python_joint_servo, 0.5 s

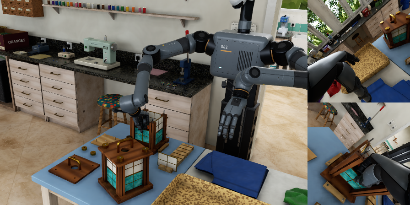R joints 58 57 -78 74 107 -100 -165, 480 -342 113, -8 18 -98, -99 -12 5, 0, tips 17 41 123, 24 55 124, 6 53 124, -13 42 57. L joints 54 65 -52 114 -130 74 -119, 539 122 281, 0 0 -100, -100 0 0, 96, tips 17 13 122, 29 -106 123, 6 -107 125, -18 -107 121. Torso joints 786. Base. Camera 1637 427 824, -79 -48 -37, -53 85 3
right.servo_j([1.006, 1.002, -1.368, 1.286, 1.870, -1.748, -2.883])
right.gripper.move(0.000)
right.move_thumb(0.017, 0.041, 0.123)
right.move_index(0.024, 0.055, 0.124)
right.move_middle(0.006, 0.053, 0.124)
right.move_ring(-0.013, 0.042, 0.057)
left.servo_j([0.950, 1.127, -0.909, 1.986, -2.268, 1.293, -2.076])
left.gripper.move(0.096)
left.move_thumb(0.017, 0.013, 0.122)
left.move_index(0.029, -0.106, 0.123)
left.move_middle(0.006, -0.107, 0.125)
left.move_ring(-0.018, -0.107, 0.121)
torso.move(0.786)
base.move(0.000, 0.000, 0.000)

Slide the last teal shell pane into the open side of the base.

right.servo_j([0.982, 0.955, -1.377, 1.226, 1.843, -1.721, -2.910])
right.move_thumb(0.025, 0.077, 0.102)
right.move_index(0.022, 0.035, 0.114)
right.move_middle(0.006, 0.034, 0.112)
right.move_ring(-0.013, 0.043, 0.056)
left.servo_j([0.951, 1.128, -0.908, 1.986, -2.267, 1.294, -2.077])
